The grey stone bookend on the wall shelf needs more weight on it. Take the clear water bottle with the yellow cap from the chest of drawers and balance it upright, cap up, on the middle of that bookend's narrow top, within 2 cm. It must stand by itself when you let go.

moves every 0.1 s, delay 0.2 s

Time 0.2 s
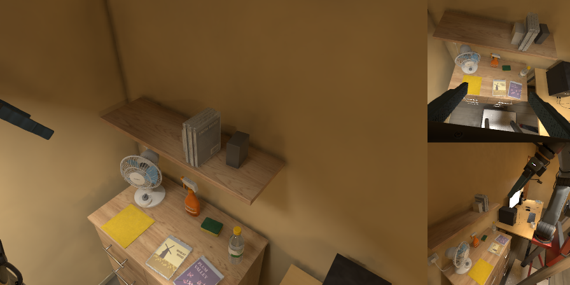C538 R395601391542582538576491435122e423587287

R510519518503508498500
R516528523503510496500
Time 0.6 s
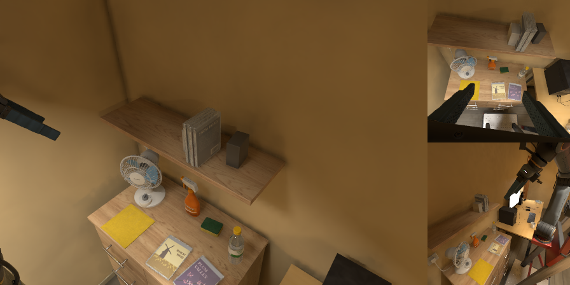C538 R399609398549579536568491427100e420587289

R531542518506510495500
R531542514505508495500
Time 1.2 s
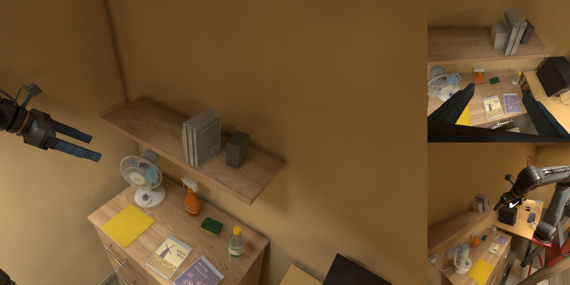C538 R419636408563570533551494414100e417587288

R532544504504505497500
R533544504503505498500
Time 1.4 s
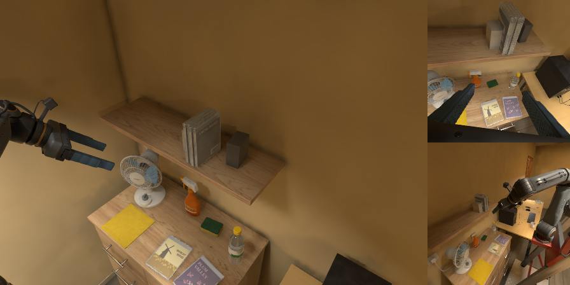C538 R426646409566567533548495412100e416587288

R533543503503504498500
R533544502503504498500
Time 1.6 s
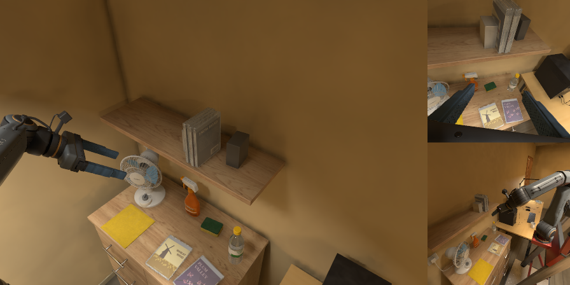C538 R433656410569566531544497410100e414586289

R533544502502504499500
R534544502501503499500
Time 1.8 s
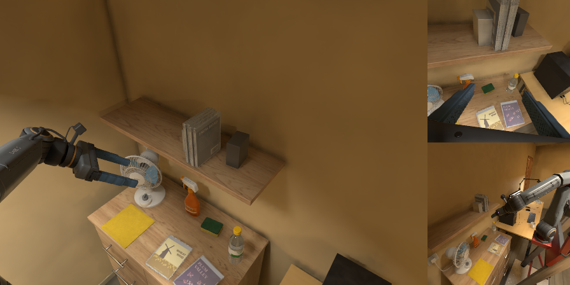C538 R440665411570564531541498409100e412586291

R534543501502503499500
R534543501502503499500
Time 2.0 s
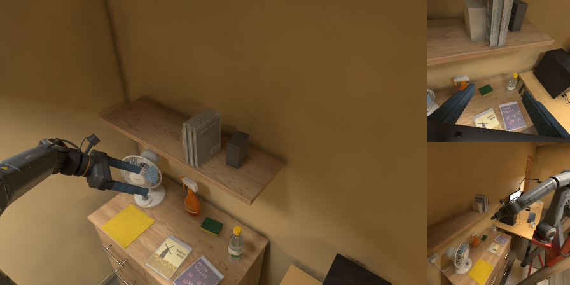C538 R448675411572564529539498408100e411585295

R534543501501502500500
R534543500501502500500
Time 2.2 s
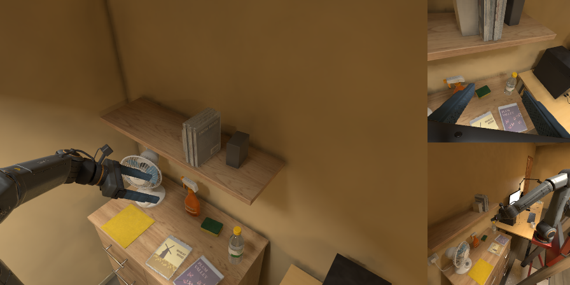C538 R455684412573563528536499407100e410585301

R535543500500502499500
R535543500
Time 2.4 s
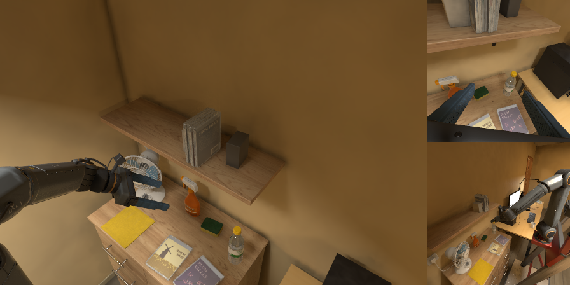C538 R463693411573563527535500406100e409585307

R535542499500501500500
R535542498
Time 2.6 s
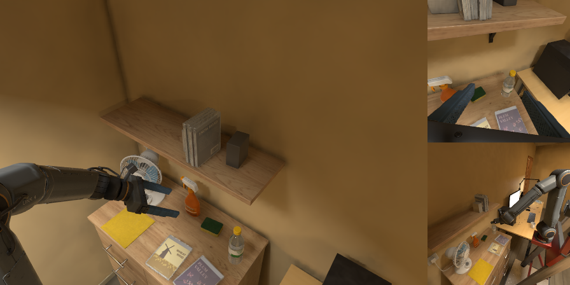C538 R470703411574563526534499406100e411586316

R535543498500501500500
R535543497
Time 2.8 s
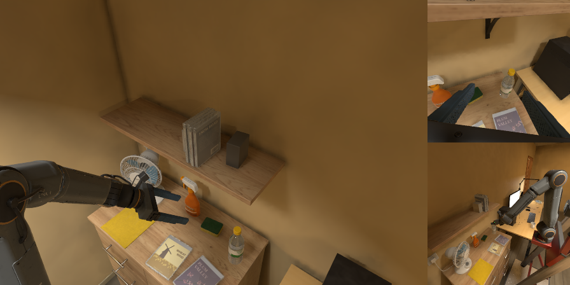C538 R478712411573563525533500406100e413587325

R536543497
R536542496
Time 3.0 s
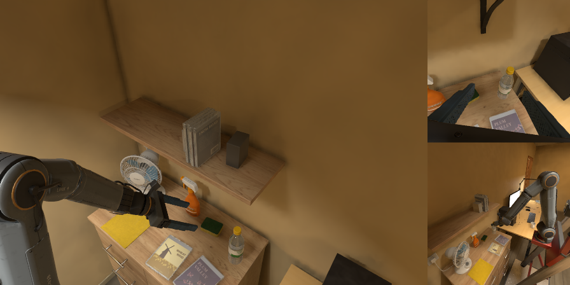C538 R485721410573563525532499405100e417589334

R536541496500500501500
R535540497
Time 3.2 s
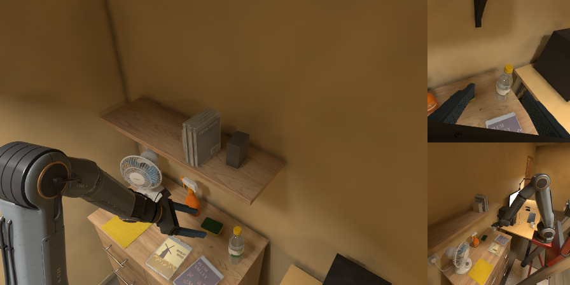C538 R493731409573563525532499405100e423593343

R534538499500499500500
R530532501
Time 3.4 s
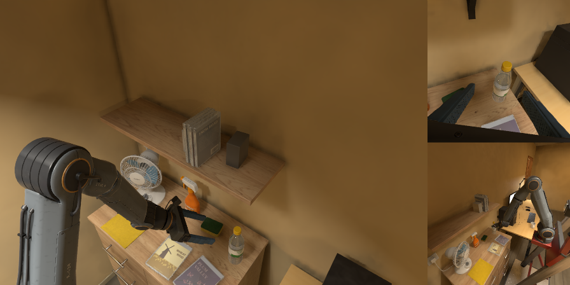C538 R500740408573564524532499405100e430598350

R525525502501499500500
R518517503
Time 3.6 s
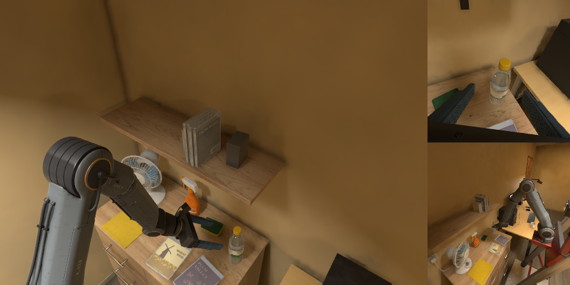C538 R507747409573564525533499405100e437603356

R511511503
R506504502
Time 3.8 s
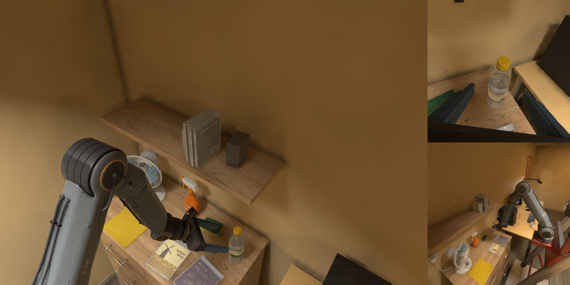C538 R511751409572564525533500406100e441606359

R502502501
hold
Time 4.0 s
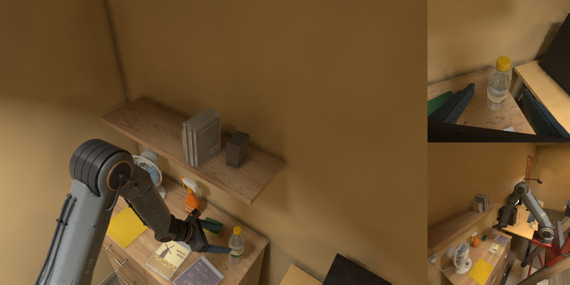C538 R513753410572564525533500406100e443607360

hold
R501500500
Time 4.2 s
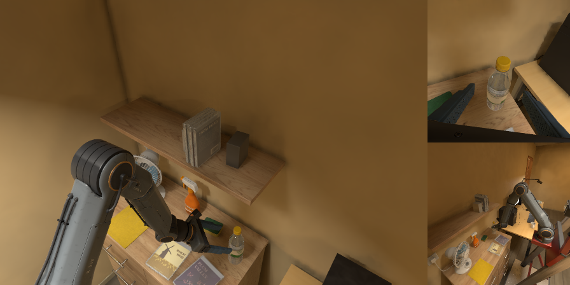C538 R513753410572564525533500406100e443607360

R504504501
R509510503
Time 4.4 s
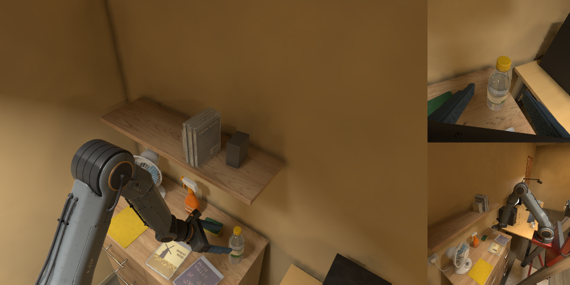C538 R513753410572564526533500406100e443607360

R517519506
R524526507
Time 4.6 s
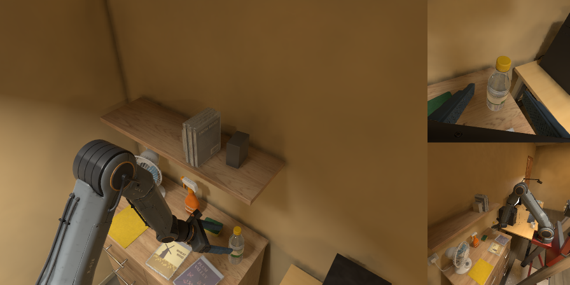C538 R515755410572564526533500406100e445609362

R526528508
R524526508500500500500
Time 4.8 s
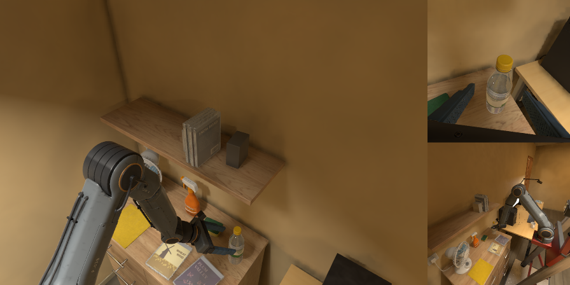C538 R520760412572564525533500406100e450614365

R521522507
R516517506
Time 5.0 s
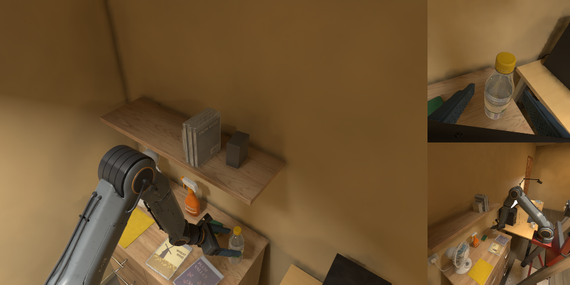C538 R525766414572564525533500406100e455620368

R511511504
R506507502
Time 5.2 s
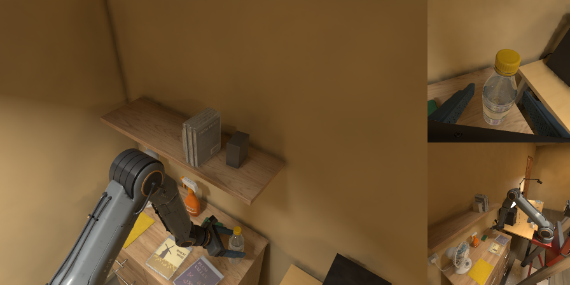C538 R529770415572564525533500406100e458623370

R502503501
hold
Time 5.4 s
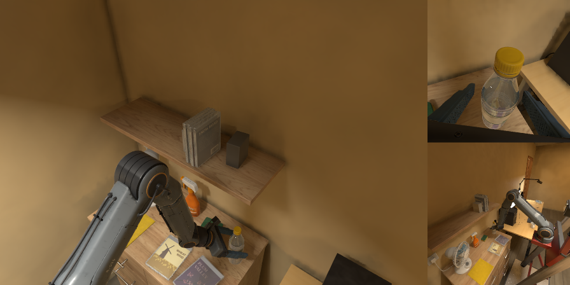C538 R530772416572564525533500406100e459625371

R500500500
R500500500500500500460
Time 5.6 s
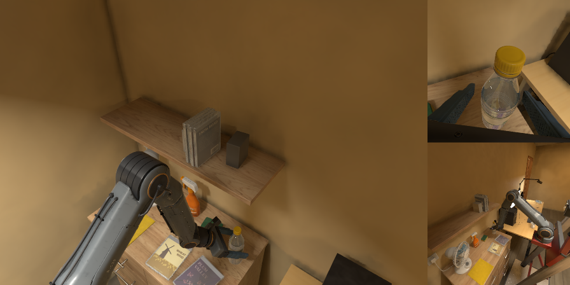C538 R530772416572564525533500406100e459625371

R500500500500500500460
R500500500500500500460
hold
R500500500500500500460
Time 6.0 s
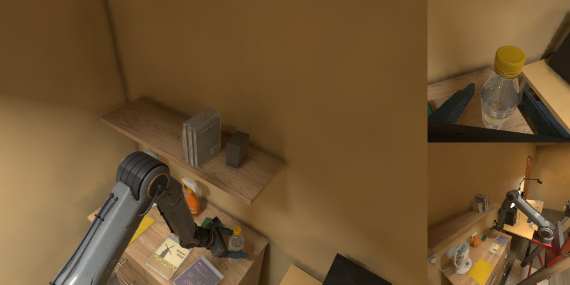C538 R530772416572564525533500406098e459625371

R500499500500500500460
R500500500500500500490
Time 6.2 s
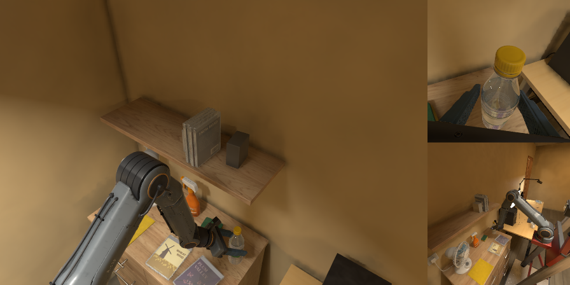C538 R530772416572564525533500406063e459625371

R500500500500500500490
R500500500500500500490
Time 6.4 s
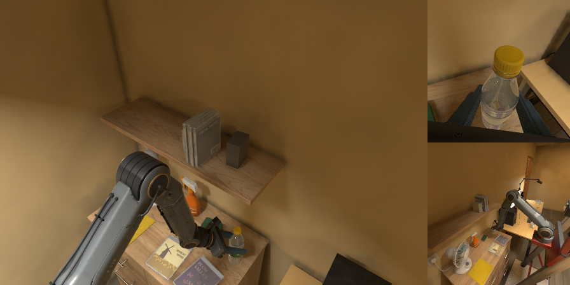C538 R530772416572564525533500406062e459625371

R500500500500500500490
R500500500500500500490
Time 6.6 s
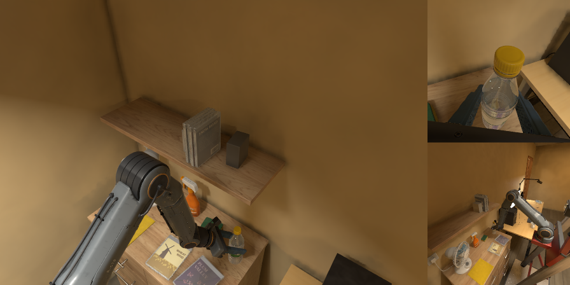C538 R530772416572564525533500406061e459625371

hold
hold
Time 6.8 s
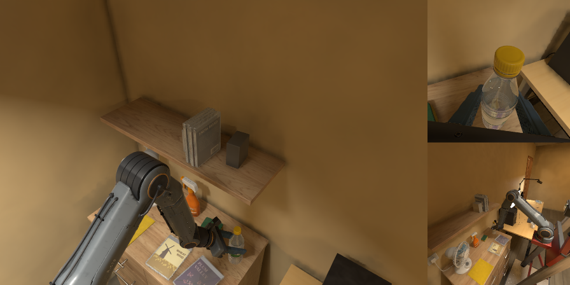C538 R530772416572564525533500406061e459625371

hold
hold
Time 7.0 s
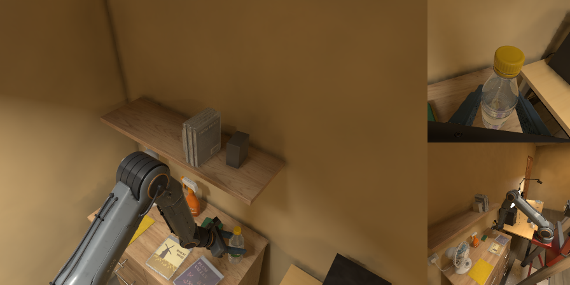C538 R530772416572564525533500406061e459625371

R499495500
R498488499
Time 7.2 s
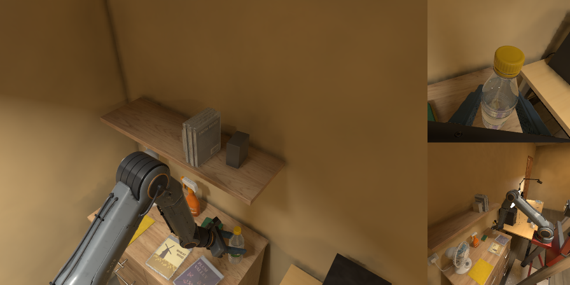C538 R530772416572564525533500406061e459625371

R495477496500501500500
R490468493500502500500
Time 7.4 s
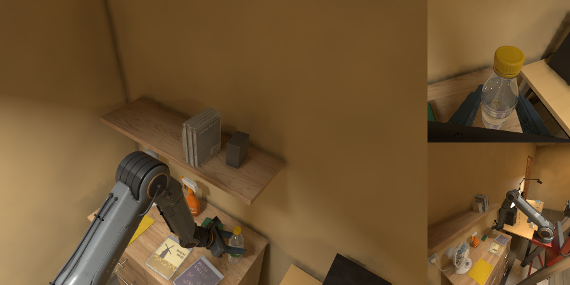C538 R530770415572564525533500406061e458624370

R484459490500503500500
R480454487500504500500
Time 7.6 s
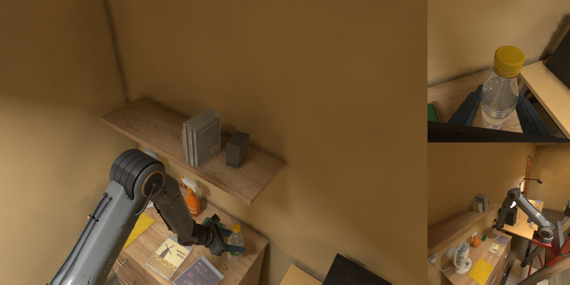C538 R528764414572565524532500405061e455618367

R478452484500504500500
R476452483500504499500
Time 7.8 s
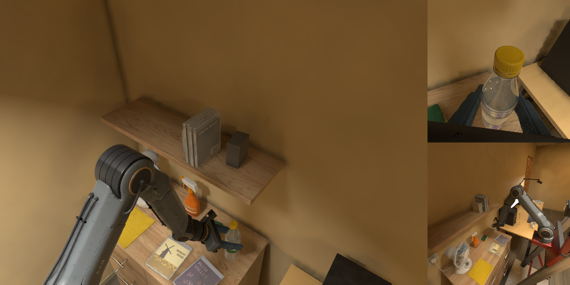C538 R524754411573565522529500404061e449610361

R477453482500504499500
R477453483500503500500
